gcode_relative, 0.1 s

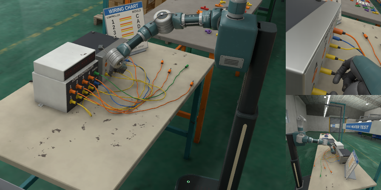R 642 -108 915, 37 -16 -92, -32 -95 3, 6, tips 15 33 105, 18 63 109, 6 44 63, -10 43 56, -22 42 51. Base. Camera 107 1688 1948, 16 -83 -53, -97 -24 7

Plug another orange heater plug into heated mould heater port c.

G91 G1 X-25.5 Y-5.8 Z2.4 A-0.1 B-0.3 C-4.9 S13.6
M100 (ring) 0.0 -1.1 3.6
M100 (little) 0.9 -1.3 3.6
